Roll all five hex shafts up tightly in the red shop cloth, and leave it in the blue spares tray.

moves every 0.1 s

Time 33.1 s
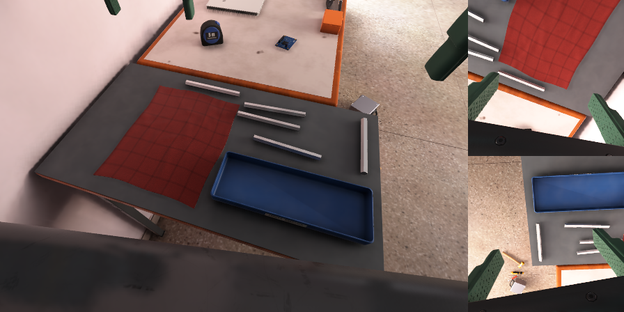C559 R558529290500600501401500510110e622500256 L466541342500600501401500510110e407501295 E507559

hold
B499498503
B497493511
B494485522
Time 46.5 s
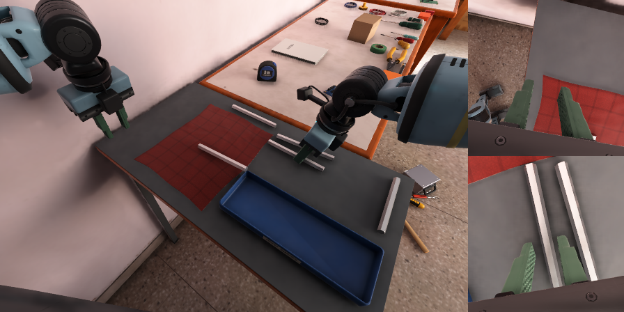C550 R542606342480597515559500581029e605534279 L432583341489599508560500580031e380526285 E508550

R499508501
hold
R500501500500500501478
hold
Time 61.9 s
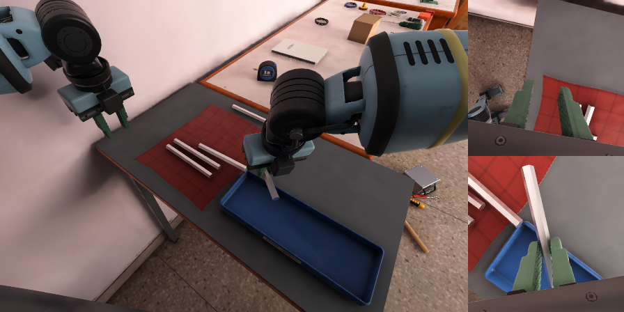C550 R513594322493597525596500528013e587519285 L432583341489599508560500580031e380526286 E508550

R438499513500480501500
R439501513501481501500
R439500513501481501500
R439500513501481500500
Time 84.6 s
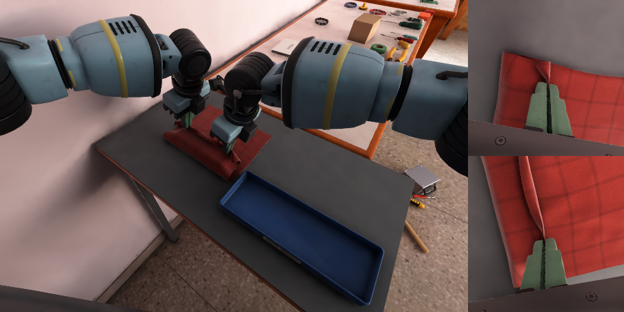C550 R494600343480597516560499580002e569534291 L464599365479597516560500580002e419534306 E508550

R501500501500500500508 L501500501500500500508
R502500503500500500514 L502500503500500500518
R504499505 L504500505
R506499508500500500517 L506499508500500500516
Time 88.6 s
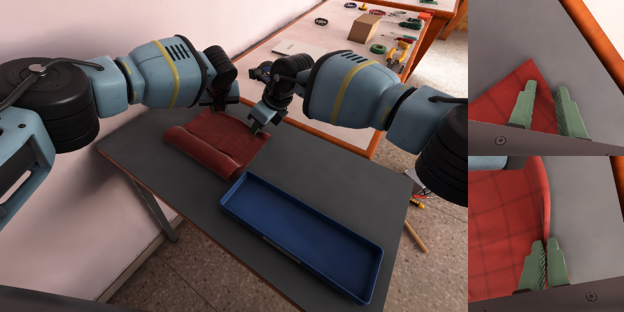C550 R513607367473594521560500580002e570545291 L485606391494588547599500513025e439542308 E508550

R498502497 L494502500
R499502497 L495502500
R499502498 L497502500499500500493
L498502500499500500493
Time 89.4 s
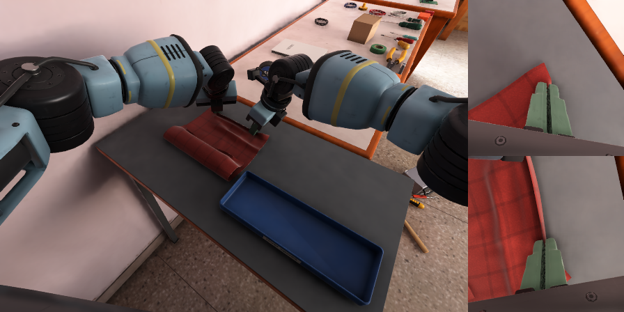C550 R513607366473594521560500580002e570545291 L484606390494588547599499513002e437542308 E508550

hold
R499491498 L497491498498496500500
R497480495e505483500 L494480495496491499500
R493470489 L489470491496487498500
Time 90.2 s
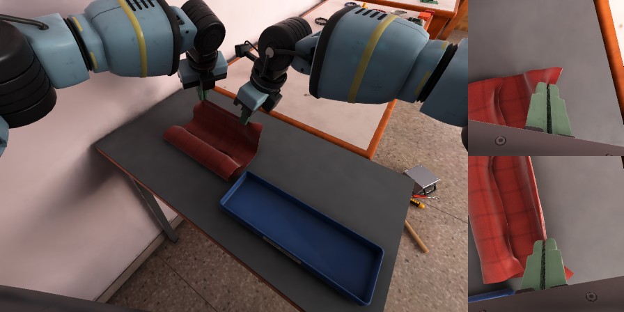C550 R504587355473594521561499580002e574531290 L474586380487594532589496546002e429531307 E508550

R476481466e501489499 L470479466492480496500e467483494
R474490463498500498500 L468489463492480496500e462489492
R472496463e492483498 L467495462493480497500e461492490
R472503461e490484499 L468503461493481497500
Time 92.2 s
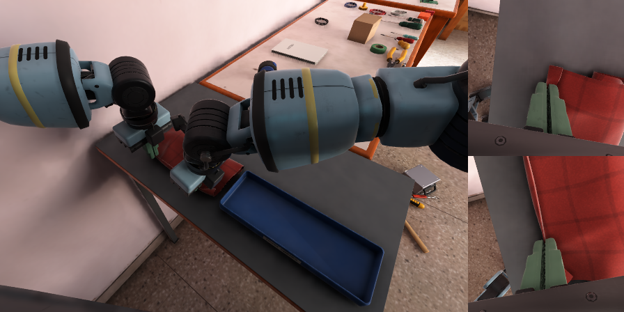C550 R477604319475595519560500580003e563530291 L446604341487599510561500580002e390534295 E508550

R500503498499500499508 L498502500501499501508
R498504497500500500508 L498504497500500500515
R494503494500500500500 L495503493
R492500490499500499516 L492500490500500500511
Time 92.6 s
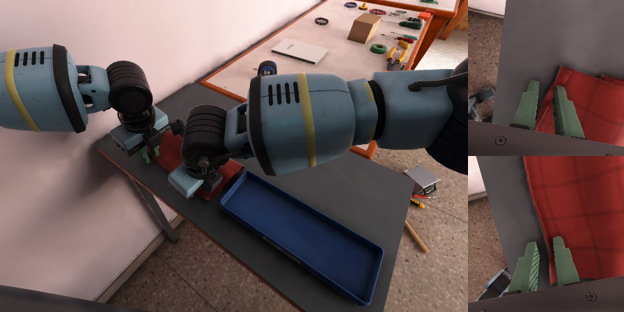C550 R475606316476595519560500580025e562531291 L444605339486599510560500580025e389535294 E508550

R493491490498500498500 L493490491499500499500
R496481493497500496513 L496481494498500498513
R504473501496500494500 L502473503497500496500
R513472509494500492511 L508471513497500495511e507487504
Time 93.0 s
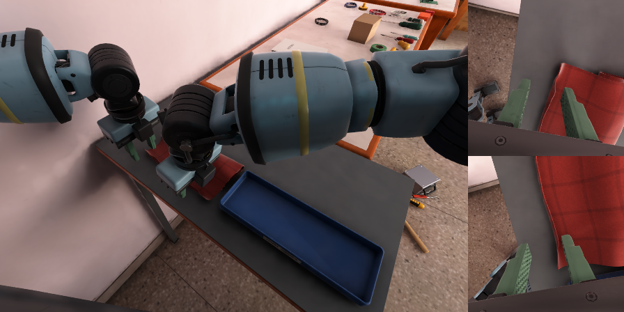C550 R475597315482597514560499580046e559526291 L443596339491599507560500580046e386532291 E508550

R523482519493500492500 L515481526496500496500
R530494526493499492510 L521494535496500496511
R534502530494500492500 L522503539496500496500
R533503529494500492506 L521503538497500496505
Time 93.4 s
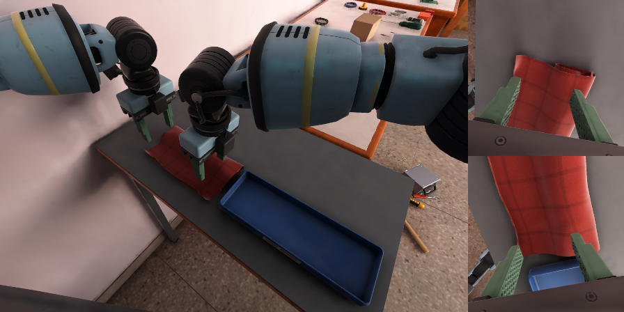C550 R488594326494600504560500580066e560526291 L451594353497600501560501580066e397532298 E508550

R527502523495500493500 L517502531498500496500
R519502516497500495500 L512501522499500497500
R510501509 L506501512
hold
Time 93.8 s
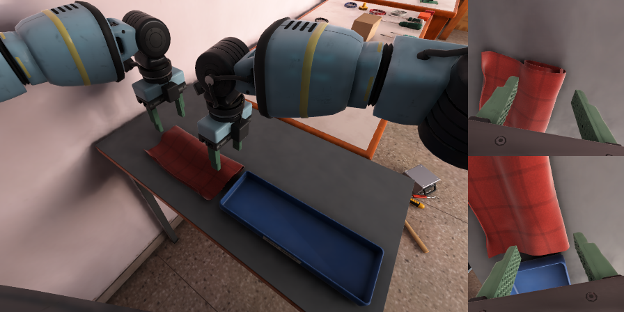C550 R495595332500600500560500580066e560528291 L456594362500600499560500580066e407534303 E508550

R501500500500500500500 L500500500
hold
R500501500 L500501500500500500497
R499508500 L498508499500500500497e498500499
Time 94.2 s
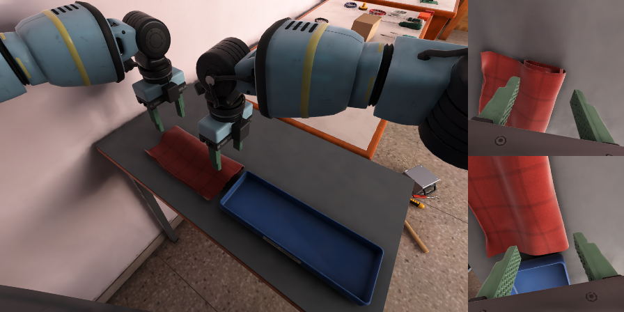C550 R495595332500600500560500580066e560528291 L456595361500600500560500580063e407534303 E508550

R499515499 L497516497e497502499
R499519499 L498519497e497506499
R499520499 L499520498
R500518500 L499517499
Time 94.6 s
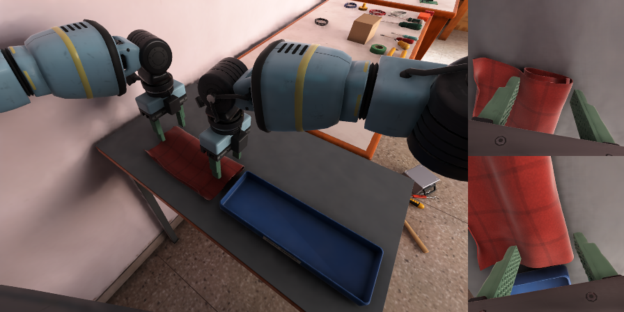C550 R495603332500600500560500580066e559532291 L455602361500600500560500580063e406537303 E508550

R500515500500500500495 L499515500500500500497
R500510500 L500511500
R500507500 L501507500
hold
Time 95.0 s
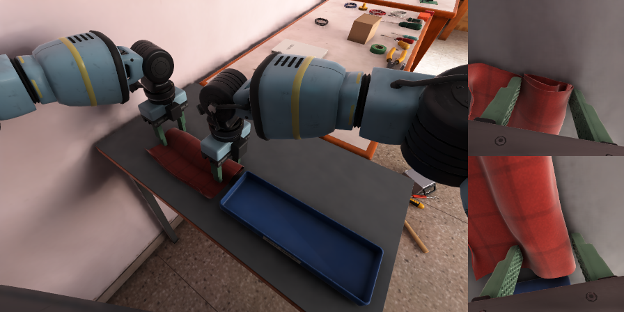C550 R495608332500600500560500580061e559535292 L455607360500600500560500580060e406539303 E508550

R500501500 L500501500
R500500500500500500489 L500500500500500500490
hold
hold
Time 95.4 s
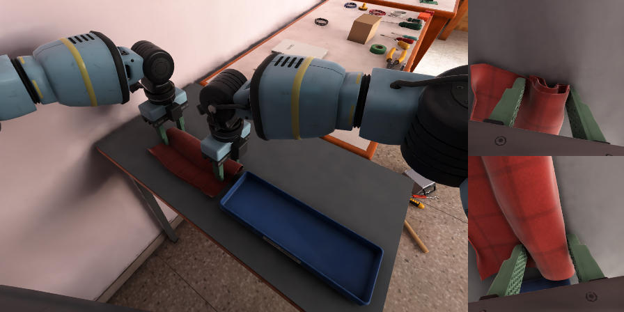C550 R495608332500600500560500580050e559535292 L455607360500600500560500580050e406539303 E508550

hold
hold
hold
hold
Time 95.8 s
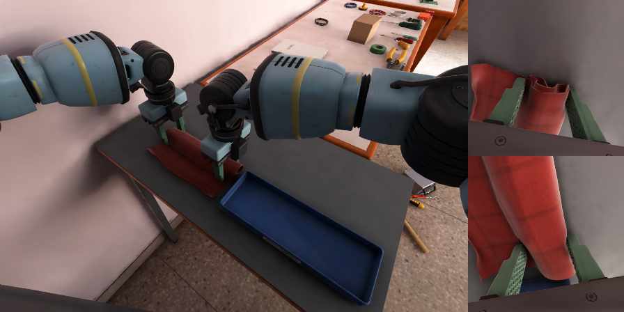C550 R495608332500600500560500580050e559535292 L455607360500600500560500580050e406540303 E508550

R500501500
hold
hold
hold
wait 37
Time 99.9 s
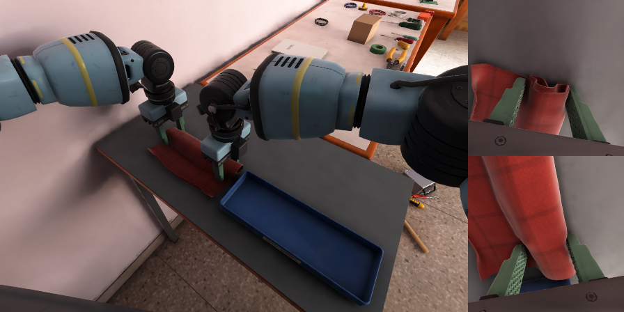C550 R495608332500600500560500580050e559535292 L455607360500600500560500580050e406539303 E508550

hold
hold
R500500500500500500490 L500500500500500500490
R500500500500500500490 L500500500500500500490
R500501500500500500490 L500500500500500500490
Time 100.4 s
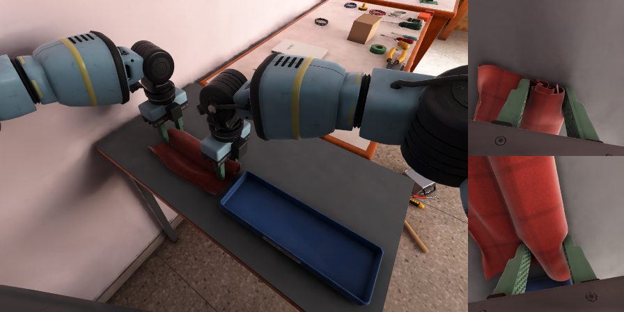C550 R495608332500600500560500580038e559535292 L455607360500600500560500580041e406539303 E508550

R501501501500500500493
hold
hold
R500500500501500499490 L500500500500500500490
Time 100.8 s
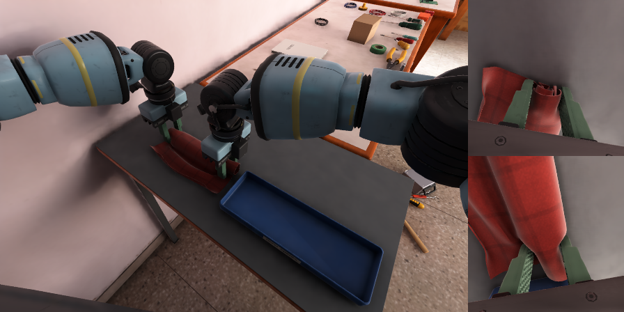C550 R495608332500600500560500580026e559535292 L455607360500600500560500580025e406539303 E508550

R500500500501500499490 L500500500500500500490
R500501500500500500493 L500500500500500500494
hold
hold
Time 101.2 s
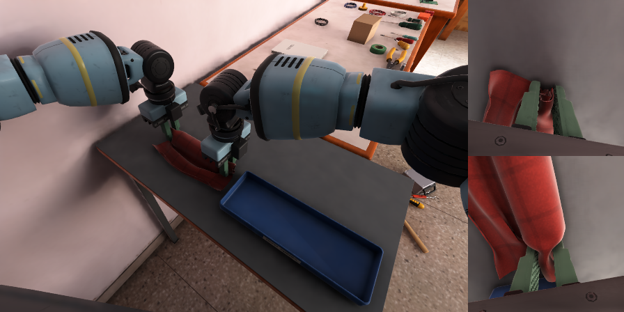C550 R495608332500600500560500580017e559535292 L455607360500600500560500580017e406539303 E508550

hold
R500500500500500500492 L500501501500500500492
R500500500500500500492 L500500501500500500492
R500499500500500500495 L500499500
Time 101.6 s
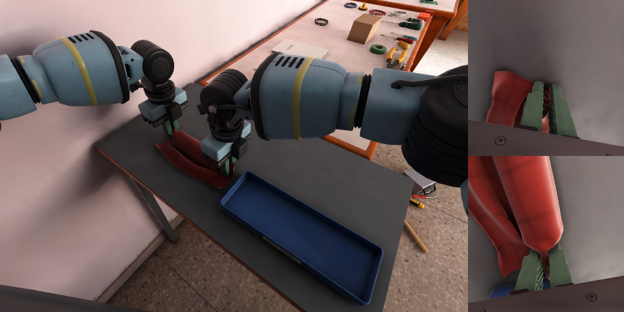C550 R495608332500600500560500580006e559535292 L455607361500600499560500580009e406539303 E508550

R500499500500500500495
hold
hold
R500492500 L500492500
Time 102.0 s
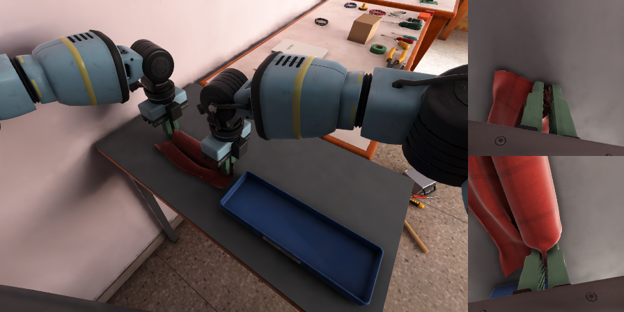C550 R495607332500600500560500580006e559535292 L455606360500600499560500580009e406539303 E508550

R500483500 L500483500
R500474500 L500474500
R500469500 L500469500
R501464499499499500500e501479496 L500464500499499501495e501482499
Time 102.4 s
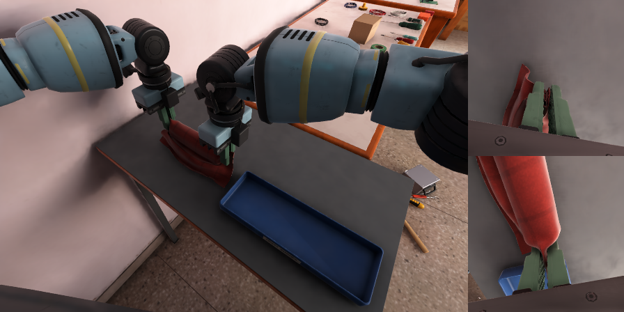C550 R495596332500600500560500580005e560530291 L455595360500600499560501580008e405535302 E508550

R503463498e504478497 L503463498e503480500
R511465492499499501500e515479496 L511465492e505482500
R520471485 L520471486499500501500e507485501
R531483479498500501500 L531482479
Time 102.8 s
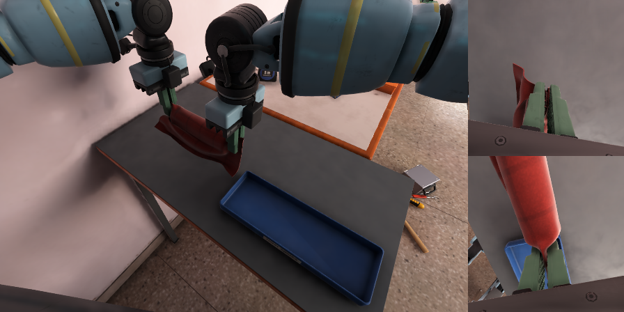C550 R501583328499600499559501580005e567521289 L461582356499600498560502580006e407528302 E508550

R538494474 L538494474498499501500
R541501471498499501500 L540502470
R541501471 L541501470
R542501471498499501500e527499491 L541501471499500501500e523494505
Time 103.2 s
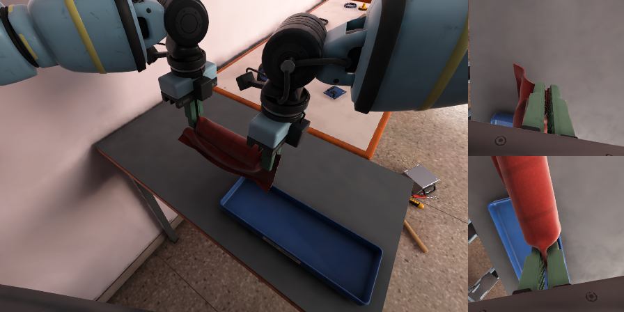C550 R519583316498600497559504581005e587518285 L478582344498600497559504581006e414527304 E508550

R542501471e544499480 L541502471498499501500e527493504
R542502471499500501500e547503476 L541502471e526496505
R541502471499500501500e543502474 L541501471499499500500e528497505
R541502471498499501500e540503472 L540501471499500501500
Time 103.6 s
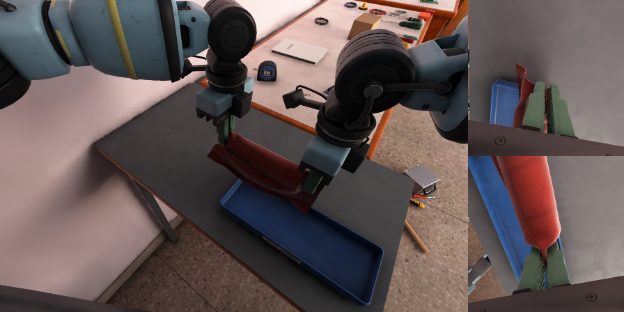C550 R537583303496600496558506581005e606517275 L496582332496600495558506581006e425524306 E508550

R541501471e539504469 L540501471499500501500
R538502473498499500500e535504469 L538502473499499501500
R534502476e530503470 L535502476
R526501482 L526501482498500500500
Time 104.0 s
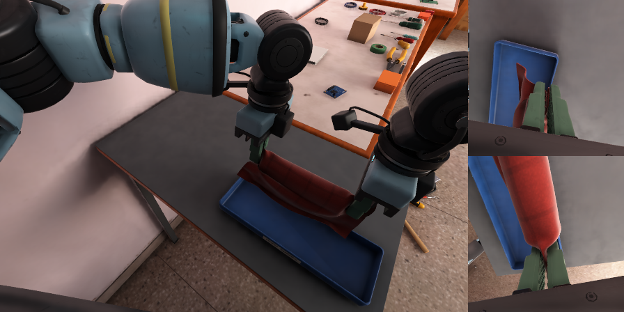C550 R552584293496600494557508582005e621519262 L512583321495600494558508581006e439524307 E508550

R518500488499500501500 L518500487
R509500494 L508500493
R503500498 L502500498
hold
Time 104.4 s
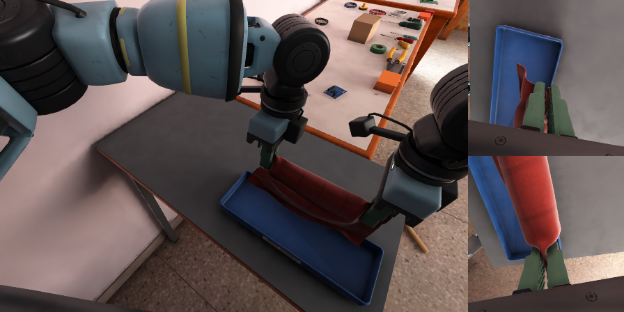C550 R556584290495600493557509581005e626521257 L515584318495600493558509581006e443524306 E508550

hold
hold
hold
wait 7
R500508500500499500500 L500509499500499500500
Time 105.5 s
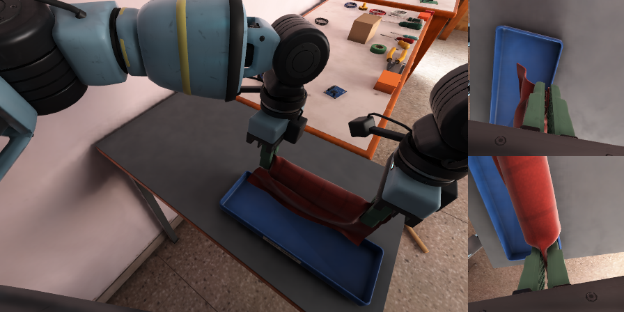C550 R556585291495600493557509582005e626521257 L515584319495600493558509581006e443525307 E508550

R499518500 L499518498500498500500
R497522497499499501500 L496521495499498501500
R495519493497499502500 L493519492497499502500
R493516488495499503500 L491516488495499503500
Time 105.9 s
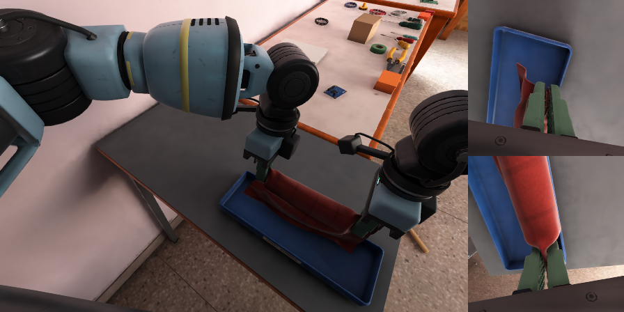C550 R555593289494599490556512582005e626525258 L513593316493599490556512582006e442529307 E508550

R491514486493499505500 L490514486493500505500
R490514486491500507500 L490514486491500507500
R491514487489500508500 L491514487489500508500
R492513489489500508500e500511503 L493513489489500508500e509510499
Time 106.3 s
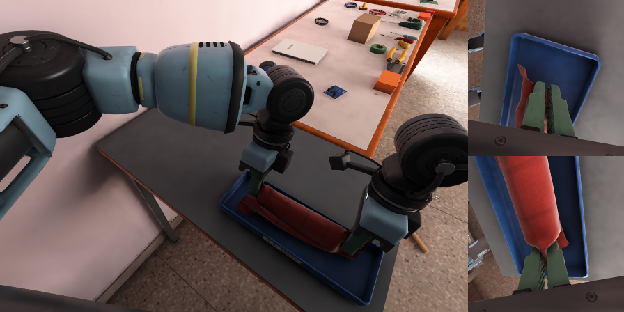C550 R551600283484596476553529580005e626530259 L510599310484596476554529579006e443534308 E508550

R494512491490500507500 L494513490490500507500e509510499
R495511492492500506500 L495511492491500506500e508510499
R496509494493500505500 L496509493492500505500
R497505496 L498505496
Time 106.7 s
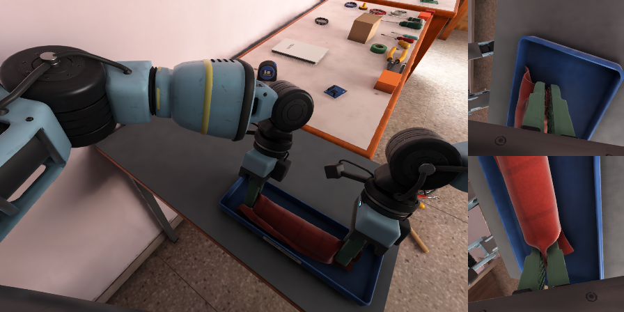C550 R549604280477591465551542575005e626534260 L508603307477591465551542575006e447538307 E508550

L499502499
L499500500
R500500500
hold
hold
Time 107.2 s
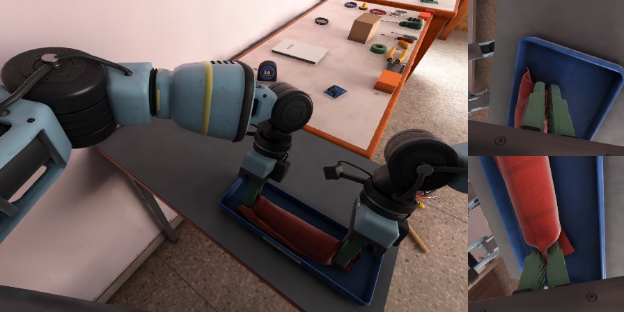C550 R548604279477591465551542575005e626535260 L507604307477591465551542575006e447539307 E508550

R498500497 L498500498
R497500495 L496500495
R496499494 L496500494
R497499495 L497499495
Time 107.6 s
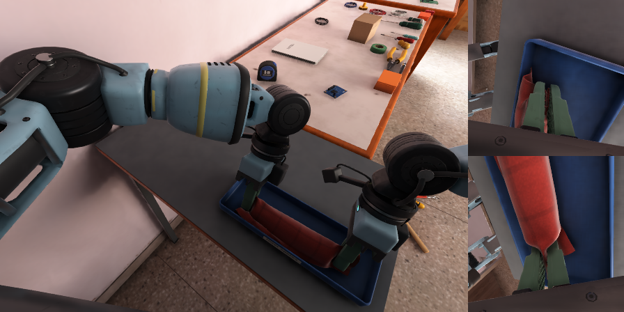C550 R547604277477591465551542575005e626535260 L506604305477591465551542575006e446539307 E508550

hold
hold
R498498497499500501512 L498498498499500501512
R497497495499500500526 L497497496500500501526
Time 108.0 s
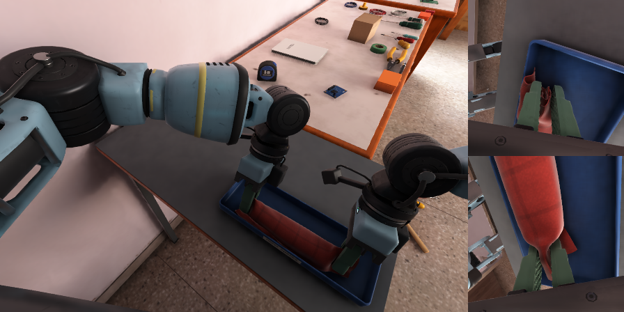C550 R547604276476591465551542575019e626535260 L505603304476590465551543575021e445538307 E508550

R498494497500500500500 L497494497500500500500
R499491500500500500508 L499490499500500500507
R503483504 L503483504
R506476507500500500510 L506476508500500500509
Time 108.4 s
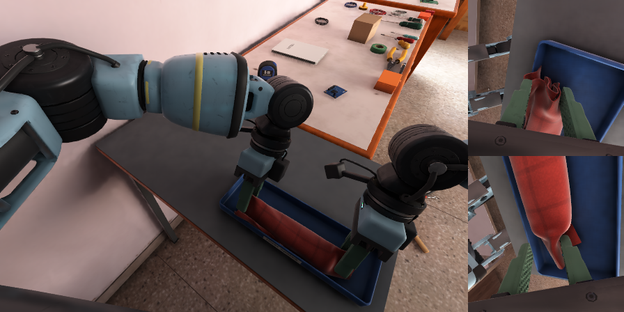C550 R547598277476591465551542575041e626533260 L506597305476591465551542575042e445536308 E508550

R508468507502500499500e503481492 L504468510501500499500e500480498
R509462504503500498514 L500461510503500498514e495474498
R510454500505500497500 L496454510505500497500e489471498
R511450497505500496514 L494450509505500496514
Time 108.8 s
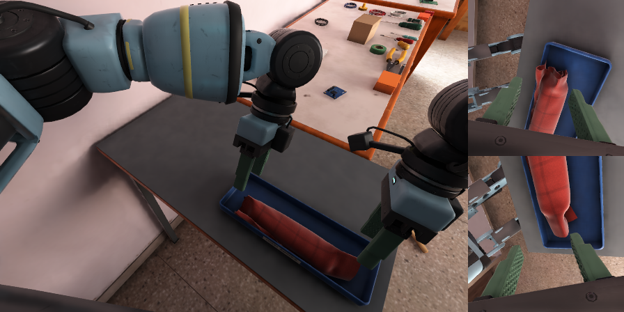C550 R551582279479593470552536577065e628525255 L505581309480593470552536577065e443527307 E508550

R511448496506500495500 L493447509506500496500
R510450496506499495508 L493449509506500496508e486472494
R509458497505499496500 L494458507505500496500e490475494
R507469498503500497500 L495469506503500497500e493482495
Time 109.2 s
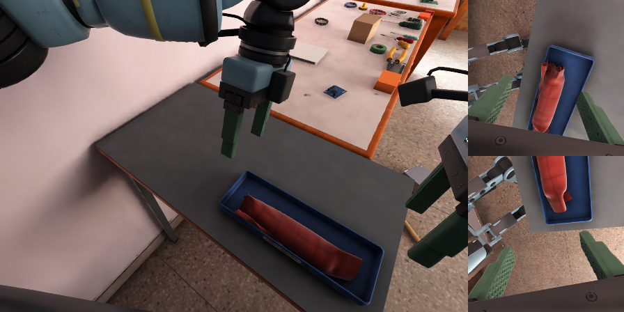C550 R555561277485596478554526580080e630516249 L503560312485596478554527580080e437515305 E508550

R504484499 L498483503502500499500
hold
R500500500 L500500500
hold
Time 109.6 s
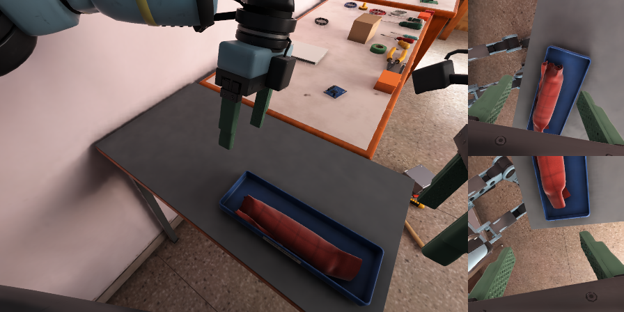C550 R556558277486597478554526580080e629514248 L502557312486597479554526580080e436512304 E508550

hold
hold
hold
hold
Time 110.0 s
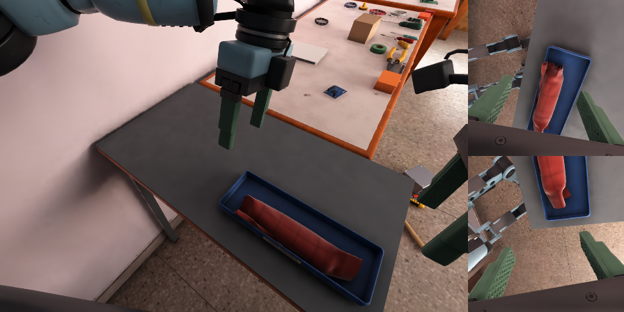C550 R556558277486597478554526580080e629514248 L502557312485597479554526580080e436513304 E508550

hold
hold
hold
hold
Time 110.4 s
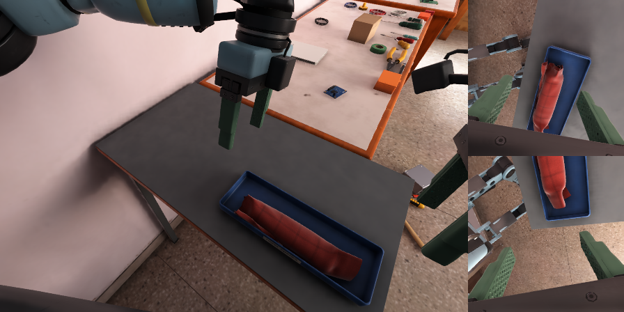C550 R556558277486597478554526580080e629514248 L502557312486597479554526580080e436513304 E508550

done
